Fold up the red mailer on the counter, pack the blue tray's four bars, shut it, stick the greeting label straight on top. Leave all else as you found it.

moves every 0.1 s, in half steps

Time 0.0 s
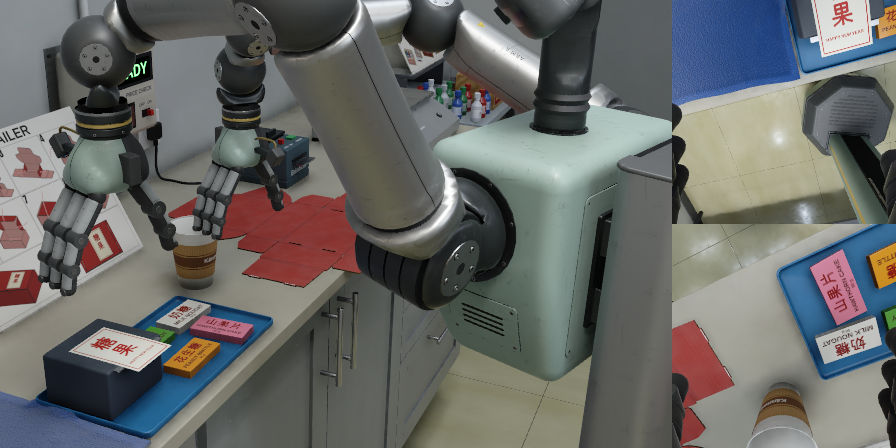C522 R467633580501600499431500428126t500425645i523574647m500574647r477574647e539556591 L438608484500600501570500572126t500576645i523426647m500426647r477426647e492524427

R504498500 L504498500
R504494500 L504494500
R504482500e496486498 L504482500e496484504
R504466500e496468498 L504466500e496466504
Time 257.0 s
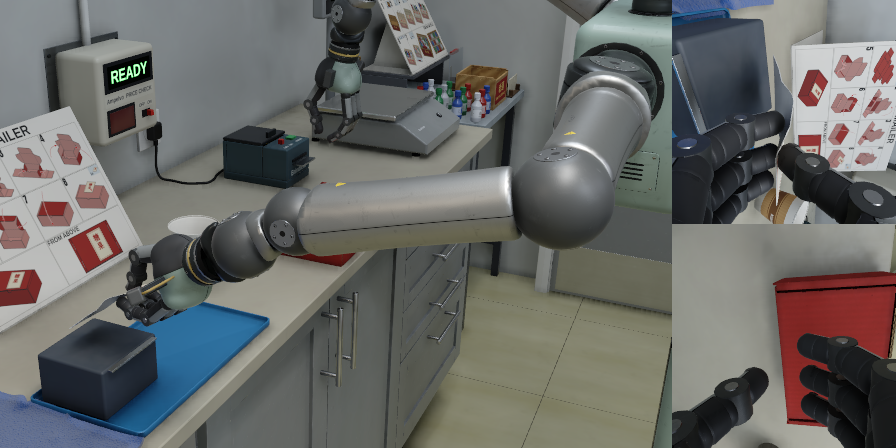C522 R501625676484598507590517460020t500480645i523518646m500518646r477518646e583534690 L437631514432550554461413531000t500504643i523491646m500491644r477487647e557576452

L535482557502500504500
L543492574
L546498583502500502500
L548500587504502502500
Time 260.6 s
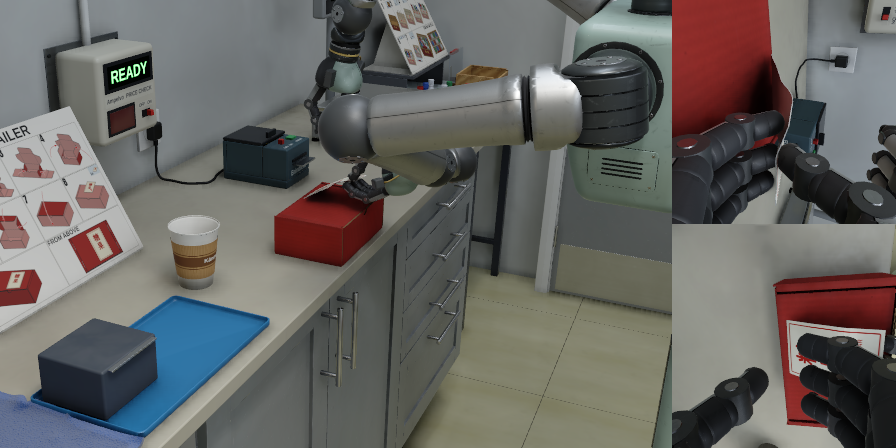C522 R501625676484598507590517460020t500480645i523518646m500518646r477518646e583534690 L514645661426534558474406522000t500504643i523491646m500491644r477487647e509591559

hold
hold
hold
hold
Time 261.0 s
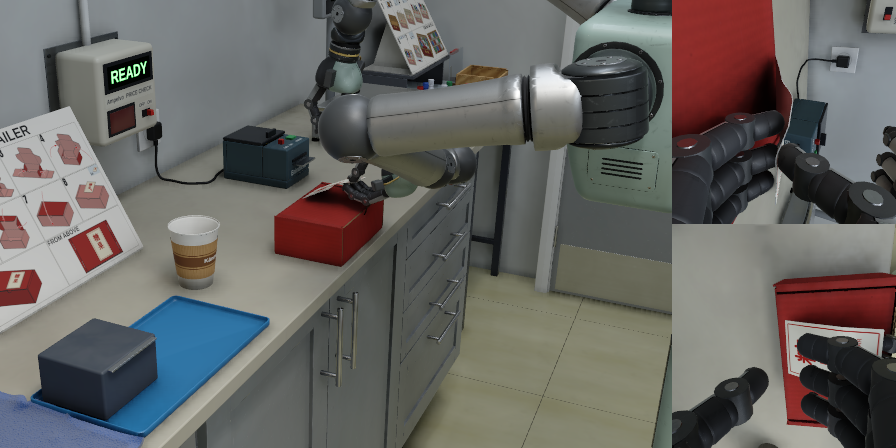C522 R501625676484598507590517460020t500480645i523518646m500518646r477518646e583534690 L514645661426534558473406522000t500504643i523491646m500491644r477487647e509591560

L502500498
L502500496
L500500496
hold
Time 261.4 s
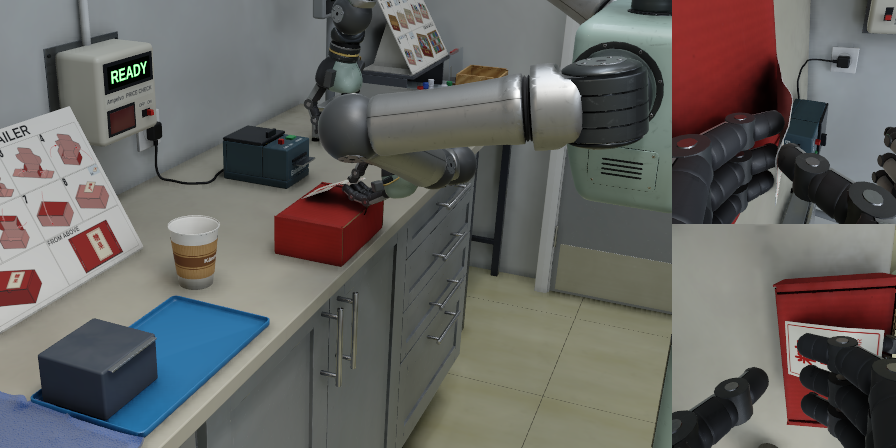C522 R501625676484598507590517460020t500480645i523518646m500518646r477518646e583534690 L514645661426534558473406522000t500504643i523491646m500491644r477487647e509591560

hold
L502498498
R500502496 L502498496
R487526487 L501500490
R472552477 L500502484
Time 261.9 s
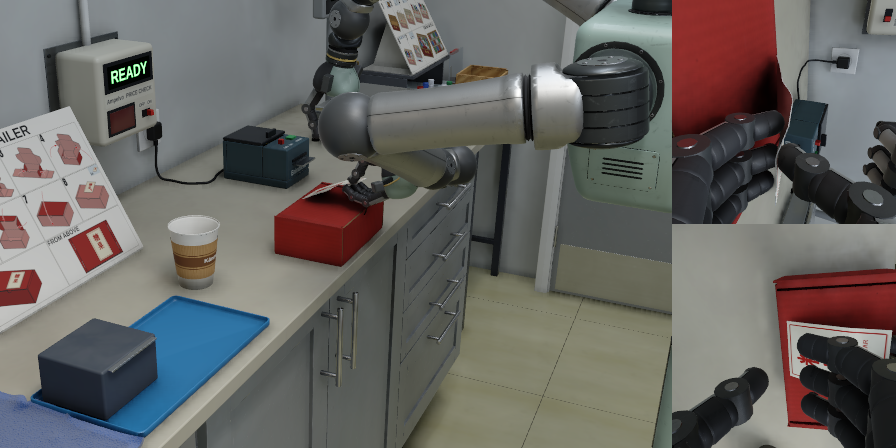C522 R499629674484598507590517460020t500480645i523518646m500518646r477518646e581536689 L514645660426534558473406522000t500504643i523491646m500491644r477487647e509590559

R466564475500498500500 L501508488
R468560477 L501512494
R476556480 L504514496
R485548485 L506512499
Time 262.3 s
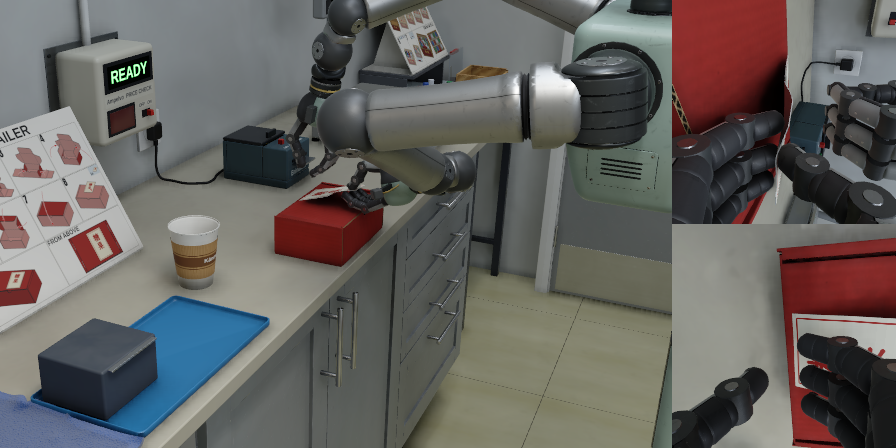C522 R492643670484599507590517460020t500480645i523518646m500518646r477518646e573545684 L514648659426534558473406522000t500504643i523491646m500491644r477487647e509589560

R493542489 L504508498
R499538494
R502536496 Lr500496501
R504532498 Lr500493501
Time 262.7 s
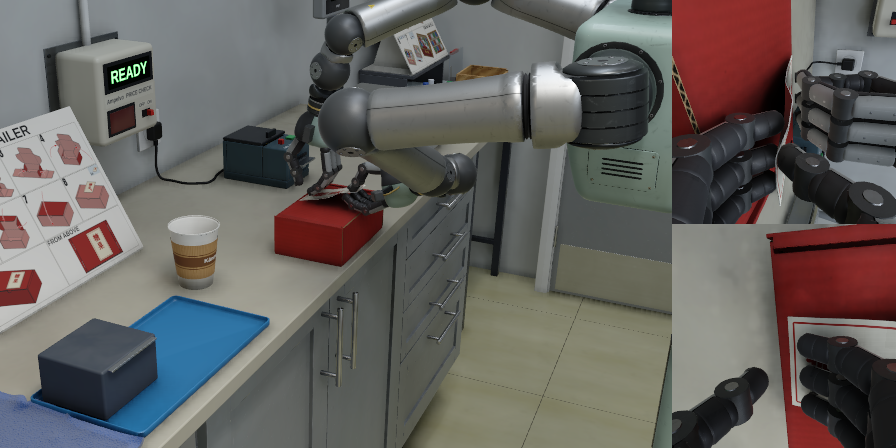C522 R491652669484599507590517460020t500480645i523518646m500518646r477518646e570551683 L514649659426535558473406522000t500504643i523491646m500491644r477490646e509589561

R502518498 Lr500490502
hold
Lr500489503
L502502498500500502500
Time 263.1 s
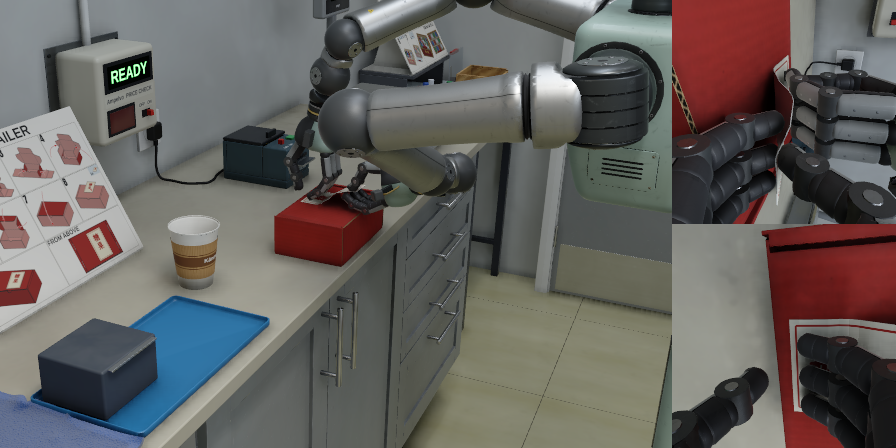C522 R491653669484598507590517460020t500480645i523518646m500518646r477518646e570552683 L514648659426535558473406522000t500504643i523491646m500491644r477488646e509589560

hold
hold
hold
R502502500m500500501
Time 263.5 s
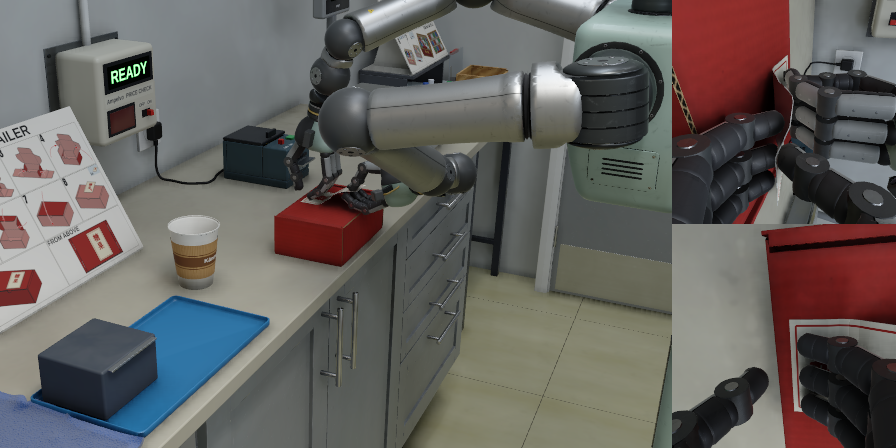C522 R491653669484598507590517460020t500480645i523518646m500518646r477518646e570552683 L514648659426534558473406521000t500504643i523491646m500491644r477487647e509588561

R502504500
R502504500
R502504500
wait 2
Ri500501501 Lt500495498m500507497r500499500
